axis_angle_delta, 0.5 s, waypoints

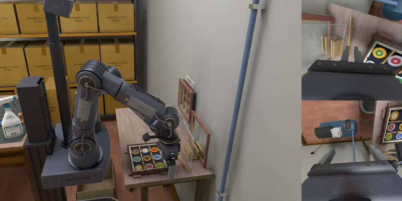R 399 -380 202, 0 0 -100, 0 100 0, 110. L 506 -143 74, 45 10 -89, -87 -17 -46, 16. Base. Camera 179 -1153 876, 17 89 -43, 98 -18 1

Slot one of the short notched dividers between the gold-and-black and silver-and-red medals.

right position: 0.0 0.0 0.0
left position: 3.8 0.3 -5.3; rotation: 0.01 -1.00 0.09 1.0
base: 0.0 0.0 0.0
